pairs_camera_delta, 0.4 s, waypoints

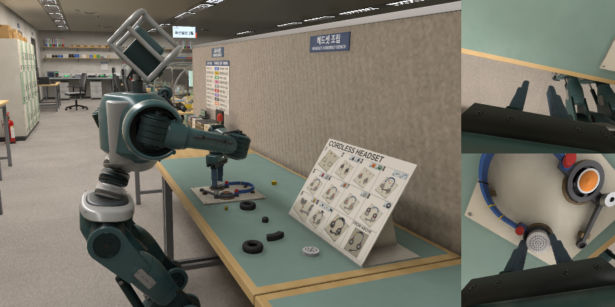R -55 118 1764, 0 98 20, -37 19 -91, 45. L -291 -70 1953, 0 98 21, 30 20 -93, 37. Base. Camera 517, 0 -98 -21

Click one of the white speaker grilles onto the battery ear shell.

R: position x=+0 y=+12 z=+3 rotation rx=+0.0 ry=+0.0 rz=+0.1 grip=-10 | L: position x=+0 y=+0 z=+0 | base forward=+0 left=+0 turn_left=+0.0
